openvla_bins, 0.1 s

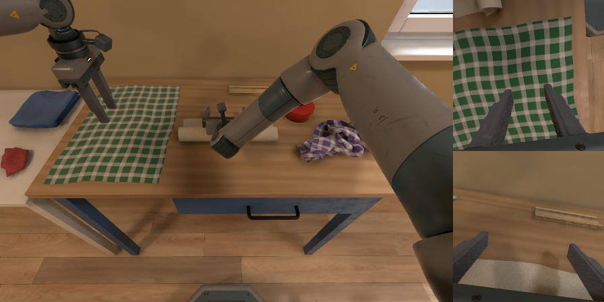R -1 -156 818, 0 -52 86, 100 0 0, 126. L -338 -112 597, 0 64 77, 0 77 -64, 50. Base. Head 0 50. Camera 1409, 0 -63 -77

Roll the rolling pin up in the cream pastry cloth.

127 133 119 128 128 128 252 128 128 128 128 128 128 99 128 128 128 128 128
